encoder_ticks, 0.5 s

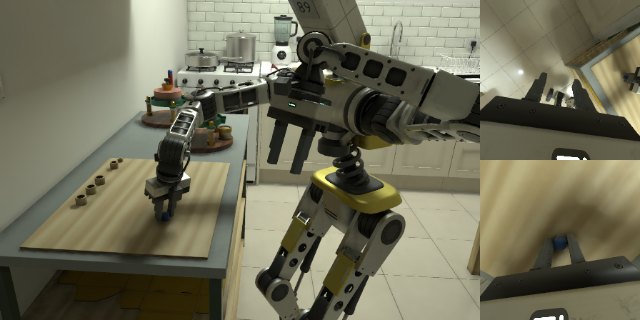R joints 81 13 -93 70 -108 92 133, 524 -96 25, 7 -25 -97, -97 -26 0, 29. L joints 132 65 -103 118 101 -96 -116, 397 281 294, 30 6 -95, 21 -98 0, 50. Torso joints 387. Base. Camera 797 861 575, -43 -82 -37, -89 46 2
2964,2202,985,2846,820,3095,3561,29,3553,2786,875,3389,3203,951,723,50,387,0,0,2048

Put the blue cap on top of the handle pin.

2982,2220,994,2876,832,3115,3566,0,3553,2785,875,3389,3203,951,724,50,387,0,0,2048
